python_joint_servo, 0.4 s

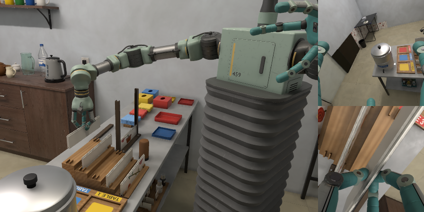R joints 68 59 -78 64 -125 93 -143, 516 -526 208, 0 0 -100, 48 -88 0, 4, tips 0 -12 145, 5 7 142, -4 7 143. L joints 59 59 -3 141 -122 93 -77, 422 210 657, 74 -61 -29, -59 -79 15, 142, tips 0 82 147, 71 -41 147, -71 -41 147. Torso joints 497. Base. Camera 957 450 694, -64 -69 -34, -75 66 4
right.servo_j([1.181, 1.034, -1.366, 1.114, -2.175, 1.625, -2.489])
right.gripper.move(0.004)
right.move_thumb(0.000, -0.012, 0.145)
right.move_index(0.005, 0.007, 0.142)
right.move_middle(-0.004, 0.007, 0.143)
left.servo_j([1.028, 1.027, -0.056, 2.458, -2.132, 1.625, -1.335])
left.gripper.move(0.142)
left.move_thumb(0.000, 0.082, 0.147)
left.move_index(0.071, -0.041, 0.147)
left.move_middle(-0.071, -0.041, 0.147)
torso.move(0.497)
base.move(0.000, 0.000, 0.000)

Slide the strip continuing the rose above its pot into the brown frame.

right.servo_j([1.343, 1.117, -1.367, 1.316, -2.270, 1.878, -2.076])
right.gripper.move(0.045)
right.move_thumb(0.000, 0.025, 0.116)
right.move_index(-0.028, -0.016, 0.103)
right.move_middle(0.030, -0.017, 0.101)
